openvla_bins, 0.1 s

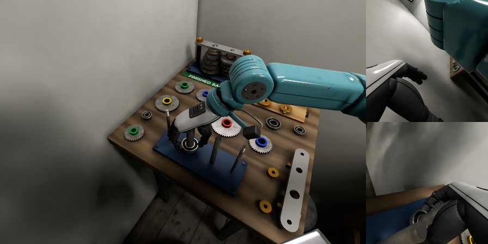R 18 57 455, 0 65 76, -100 -2 2, 38, tips 15 19 124, 24 72 125, 6 72 125. L -360 246 90, 10 21 97, -20 96 -19, 96, tips 15 12 123, 21 -106 124, 4 -106 125. Base. Head -16 50. Camera 433, 0 -65 -76

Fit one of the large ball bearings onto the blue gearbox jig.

128 128 128 128 128 128 62 128 128 128 128 128 128 128 128 128 128 128 128 128 128 128 255 128 128 128 128 128 128 128 128 128 128 128 128 128 128
